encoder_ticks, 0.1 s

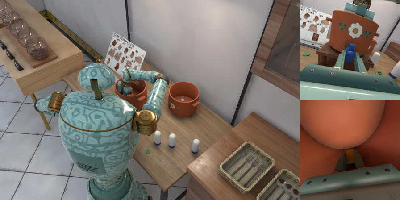R joints 102 4 -109 78 -86 79 77, 451 55 170, -28 20 -94, -57 -82 0, 25. L joints 38 54 -96 124 -65 -63 -44, 382 103 144, 82 -57 0, -57 -82 5, 27. Torso joints 275. Base. Camera -667 -493 1429, 66 20 -72, 28 -96 -1
3207,2098,804,2930,1074,2948,2921,25,2478,2667,952,3456,1306,1334,1547,27,275,0,0,2048

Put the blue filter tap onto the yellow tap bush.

3207,2098,805,2932,1076,2949,2922,15,2515,2664,912,3458,1326,1309,1314,21,275,0,0,2048
